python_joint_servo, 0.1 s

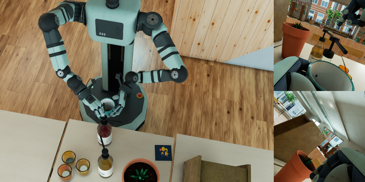R joints 127 6 24 94 -29 14 -45, 588 68 309, 31 47 -82, 52 64 56, 0, tips 18 37 67, 15 38 104, 5 37 63, -8 34 56. L joints 73 41 47 128 -73 54 -62, 472 65 189, 50 -79 -36, -84 -54 1, 75, tips 12 8 104, 17 -82 106, 3 -78 106, -10 -77 103. Torso joints 746. Camera 1346 271 1715, -55 -4 -83, -17 98 6
right.servo_j([2.219, 0.099, 0.414, 1.647, -0.515, 0.252, -0.779])
right.gripper.move(0.000)
right.move_thumb(0.018, 0.037, 0.067)
right.move_index(0.015, 0.038, 0.104)
right.move_middle(0.005, 0.037, 0.063)
right.move_ring(-0.008, 0.034, 0.056)
left.servo_j([1.272, 0.713, 0.828, 2.242, -1.272, 0.936, -1.075])
left.gripper.move(0.075)
left.move_thumb(0.012, 0.008, 0.104)
left.move_index(0.017, -0.082, 0.106)
left.move_middle(0.003, -0.078, 0.106)
left.move_ring(-0.010, -0.077, 0.103)
torso.move(0.746)

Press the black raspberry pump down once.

right.servo_j([2.220, 0.116, 0.388, 1.665, -0.589, 0.204, -0.865])
right.move_thumb(0.018, 0.037, 0.068)
right.move_index(0.015, 0.039, 0.104)
right.move_middle(0.005, 0.037, 0.062)
right.move_ring(-0.009, 0.034, 0.056)
left.servo_j([1.161, 0.652, 0.943, 2.213, -1.403, 0.987, -1.241])
left.gripper.move(0.060)
left.move_thumb(0.012, -0.011, 0.107)
left.move_index(0.017, -0.078, 0.107)
left.move_middle(0.003, -0.068, 0.104)
left.move_ring(-0.010, -0.074, 0.103)
